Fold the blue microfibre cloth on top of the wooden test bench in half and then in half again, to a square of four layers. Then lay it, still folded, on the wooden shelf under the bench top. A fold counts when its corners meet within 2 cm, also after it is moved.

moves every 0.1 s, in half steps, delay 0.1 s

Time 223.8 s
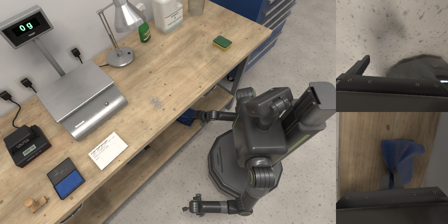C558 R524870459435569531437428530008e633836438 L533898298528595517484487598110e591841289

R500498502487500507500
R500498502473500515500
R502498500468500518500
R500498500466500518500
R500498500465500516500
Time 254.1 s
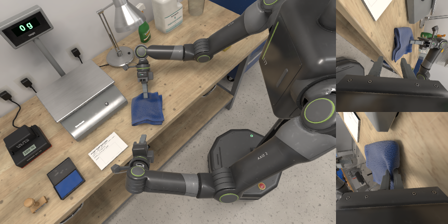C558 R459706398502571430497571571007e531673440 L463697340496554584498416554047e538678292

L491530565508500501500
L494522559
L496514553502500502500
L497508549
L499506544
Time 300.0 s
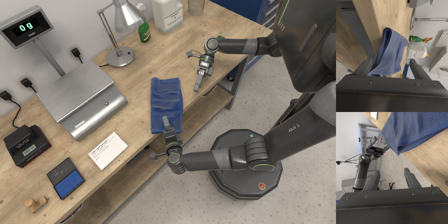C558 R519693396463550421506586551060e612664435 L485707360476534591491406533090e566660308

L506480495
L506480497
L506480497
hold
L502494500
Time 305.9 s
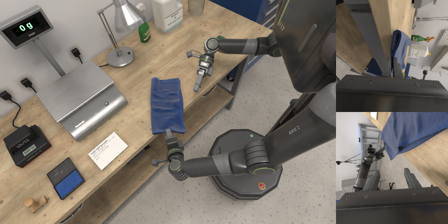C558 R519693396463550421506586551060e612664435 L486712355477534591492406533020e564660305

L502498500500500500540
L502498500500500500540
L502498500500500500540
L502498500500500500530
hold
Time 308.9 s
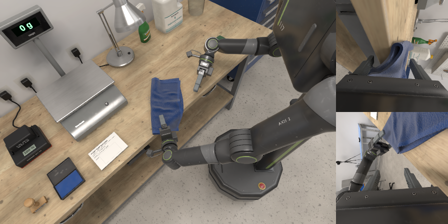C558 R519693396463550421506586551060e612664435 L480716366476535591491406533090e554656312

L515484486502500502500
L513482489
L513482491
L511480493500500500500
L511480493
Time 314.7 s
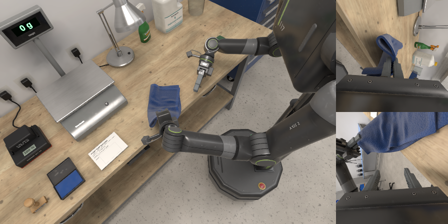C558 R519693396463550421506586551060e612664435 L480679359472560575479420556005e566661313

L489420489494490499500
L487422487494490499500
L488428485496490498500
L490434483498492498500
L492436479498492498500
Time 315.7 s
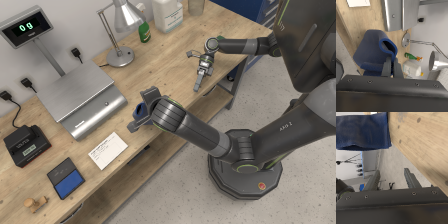C558 R519693396463550421506586551060e612664435 L473639349461566564466425557005e548651303

L491438477498490498500
L492440479498492498500
L497462488
L500486496500498500500
hold
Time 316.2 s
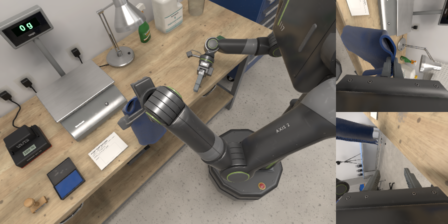C558 R519693396463550421506586551060e612664435 L471628345458567561462426556005e540645297

hold
L504500502
hold
hold
hold
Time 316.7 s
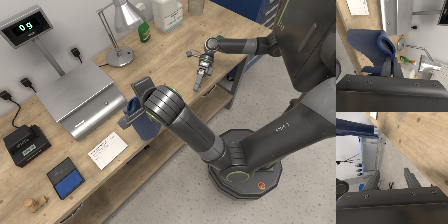C558 R519693396463550421506586551060e612664435 L471628345458567561462426555005e540646297

hold
hold
hold
hold
hold
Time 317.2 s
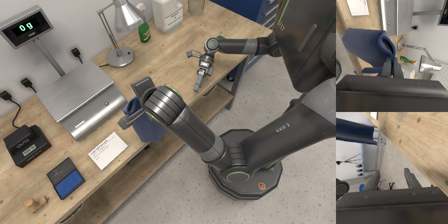C558 R519693396463550421506586551060e612664435 L471628345458567561462426555005e540646297

hold
hold
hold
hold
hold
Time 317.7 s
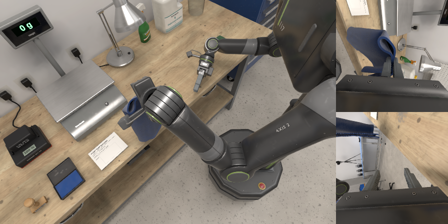C558 R519693396463550421506586551060e612664435 L471628345458567561462426555005e540646297

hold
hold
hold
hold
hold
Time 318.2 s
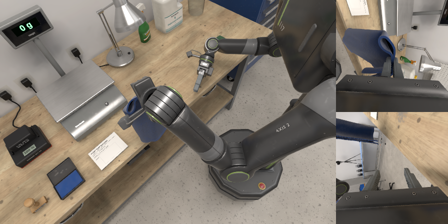C558 R519693396463550421506586551060e612664435 L471628345458567561462426555005e540646297

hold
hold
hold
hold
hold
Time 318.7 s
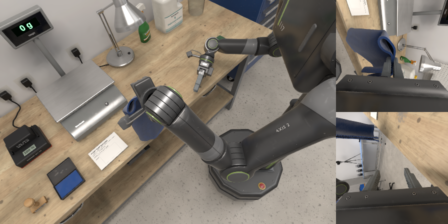C558 R519693396463550421506586551060e612664435 L471628345458567561462426555005e540646297

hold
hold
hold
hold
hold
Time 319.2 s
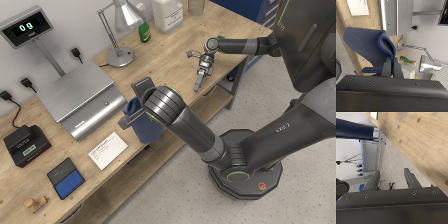C558 R519693396463550421506586551060e612664435 L471628345458567561462426555005e540646297

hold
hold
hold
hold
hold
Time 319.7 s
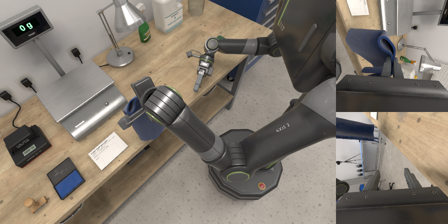C558 R519693396463550421506586551060e612664435 L471628345458567561462426555005e540646297

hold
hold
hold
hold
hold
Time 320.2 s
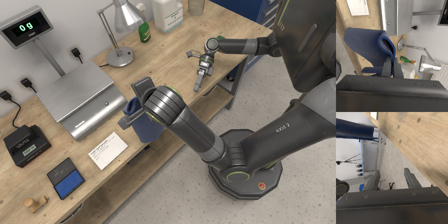C558 R519693396463550421506586551060e612664435 L471628345458567561462426555005e540646297

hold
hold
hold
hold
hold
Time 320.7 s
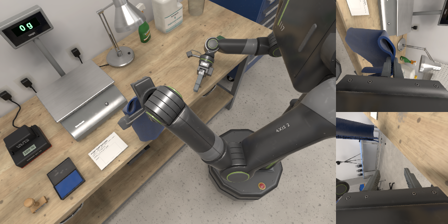C558 R519693396463550421506586551060e612664435 L471628345458567561462426555005e540646297

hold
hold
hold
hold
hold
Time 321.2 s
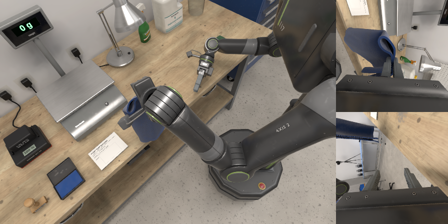C558 R519693396463550421506586551060e612664435 L471628345458567561462426555005e540646297

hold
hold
L512500481500494500500
L522502463500488500500
L525504455502484498500
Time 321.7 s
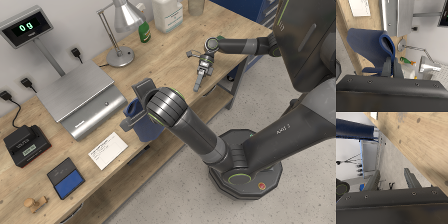C558 R519693396463550421506586551060e612664435 L473628341455567559460426554005e543646293

L523508455502484498500
L520520462500486498500
L517532468498488498500
L512544481498490498500
L507552491498492498500
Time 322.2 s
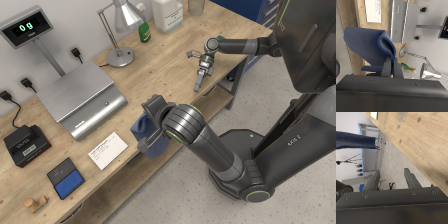C558 R519693396463550421506586551060e612664435 L477637331449568553452427549005e553650285

L500556502498492498500
L495552511498492498500
L485540528498498498500
L476528543500504498500
L471516549500506500500
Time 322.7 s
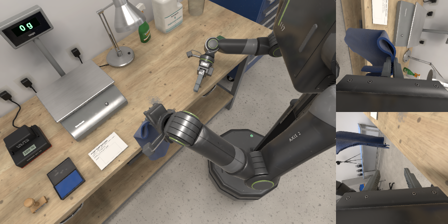C558 R519693396463550421506586551060e612664435 L473649338449570551451428549005e557656298

L471508551500504500500
L471506551500504500500
L471508551500506500500
L471512551500506500500
L473514551502504502500
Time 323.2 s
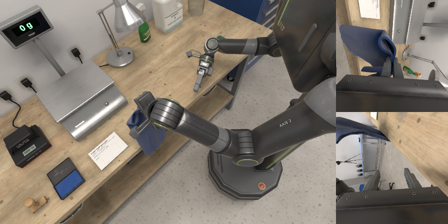C558 R519693396463550421506586551060e612664435 L465651351452569554453428551005e551654313

L473518549502504502500
L473518547502506502500
L473520547502506502500
L473522547502506504500
L472522543502506504500
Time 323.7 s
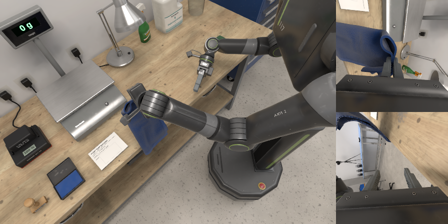C558 R519693396463550421506586551060e612664435 L457657365454567558457426552005e548652323

L474524541502506502500
L476526539502506502500
L476528539502506504500
L476528537504506504500
L480528534504506502500
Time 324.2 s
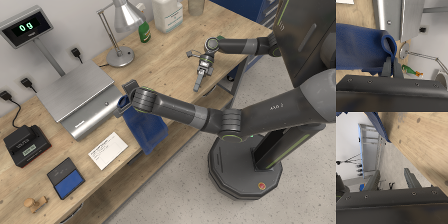C558 R519693396463550421506586551060e612664435 L448667377456565563462424553005e543648328

L488516519
hold
L502496500500500502500
hold
hold
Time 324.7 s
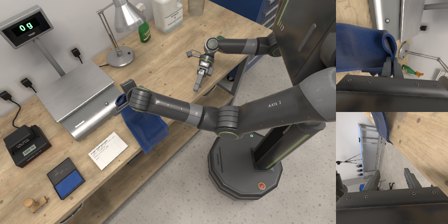C558 R519693396463550421506586551060e612664435 L447668379457564563463423553005e542646329

hold
hold
hold
hold
hold
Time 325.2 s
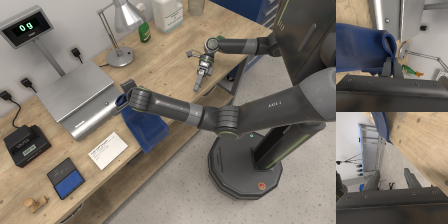C558 R519693396463550421506586551060e612664435 L447668379457564563463424553005e542646329

L504498498
hold
hold
hold
hold
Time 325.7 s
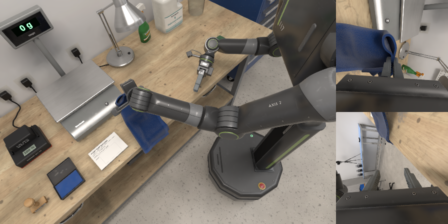C558 R519693396463550421506586551060e612664435 L447668379457564563463424553005e542646329

hold
L502498500500502502500
hold
L504496498
L504496498
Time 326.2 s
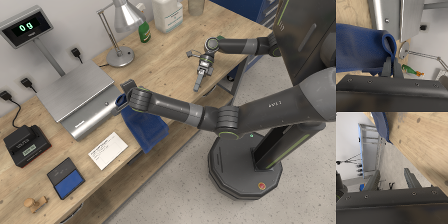C558 R519693396463550421506586551060e612664435 L447668379457564563464423553005e542646329

hold
hold
hold
R485496492505494513512 L509474489500496500500
R470494485513488527500 L518448480500494502500
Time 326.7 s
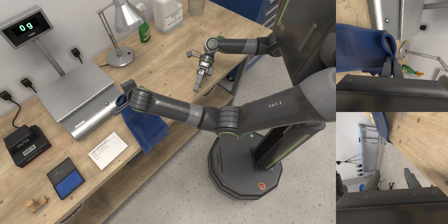C558 R516693395462549422498584554060e611664435 L448664378455564562463423552005e542647329

R464492484516486533500 L521440476500494502500
R466494484518486532500 L521442476500492500500
R466494484517486530500 L521440476500492500500
R464492484517486530500 L521440476500492502500
R464492484516488533500 L519444474500492502500
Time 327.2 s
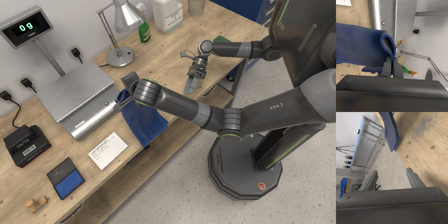C558 R506691391458550424467569564072e603665430 L453648371450564558459423549005e544648328

R464492484516488533500 L519446472500492500500
R466494484517486530500 L517450470502484500500
R466492484517486530500 L515458468502476502500
R466492484515488531500 L515464468500474500500
R466492486516486533500 L515464468500474500500
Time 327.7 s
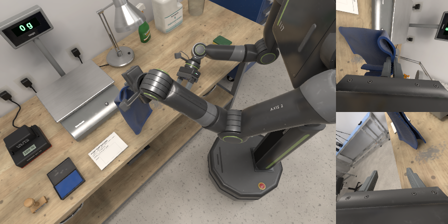C558 R496689387453548426441545567072e596665425 L457636362440564548451423541005e545649327

R466492486516486533500 L512464466502474500500
R464492484515488531500 L512466466502474500500
R464492484517488530500 L514466464500472500500
R466492484518486532500 L516468466500472500500
R466492484516486533500 L515476470500476500500
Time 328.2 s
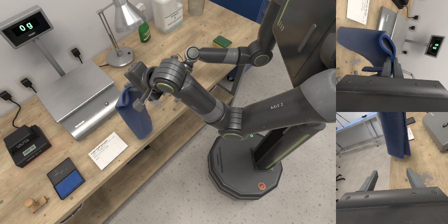C558 R486688383449545427424517563072e588665423 L460628354431563534443423528005e546649330

R466492486515486531500 L512484477500478500500
R466492486517488530500 L510490479500478500500
R466492484517488530500 L510492481500480500500
R466490484516486533500 L509494487500488500500
R470490483513486531500
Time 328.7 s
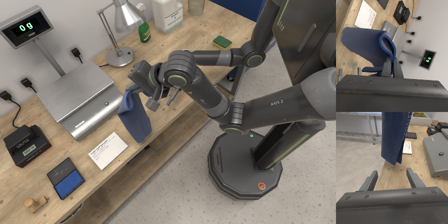C558 R475686378445540426416481551072e580663421 L462626348426564521439423518005e547649334

R483494490510494517500 L504498500502498500500
R496498496 L502498500
R502498500500500500500
hold
hold
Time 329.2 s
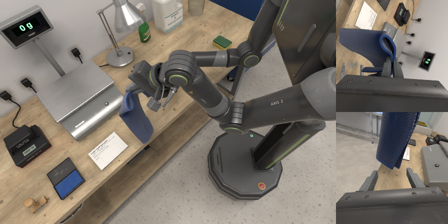C558 R474685377445539426417475549072e577663421 L462626348426564521439423517005e547649334

hold
hold
hold
R504498500 L504498500
hold
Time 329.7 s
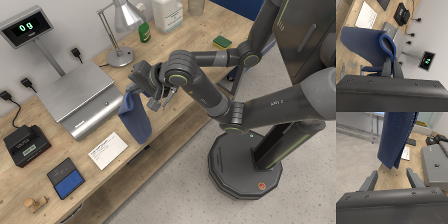C558 R474685377445539426417475549072e577663421 L462626348426564521439423517005e547649334

hold
hold
R502498500
hold
hold
